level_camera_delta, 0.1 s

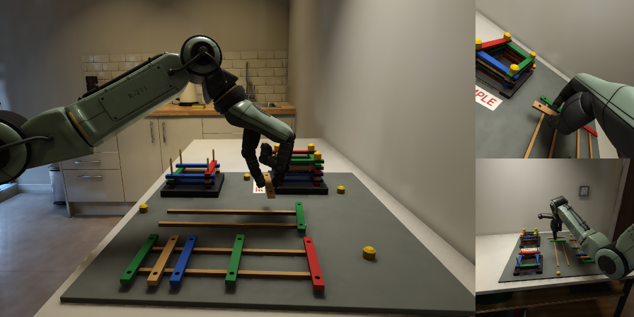R 59 198 560, 1 100 0, 99 -1 -10, 1, tips 20 41 148, 22 69 149, 8 54 76, -13 51 68. Base. Camera 284, 0 26 96, 100 2 0

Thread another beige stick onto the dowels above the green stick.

R468470525500500501499t502509498i501490497m500500500r500500500 B500500500
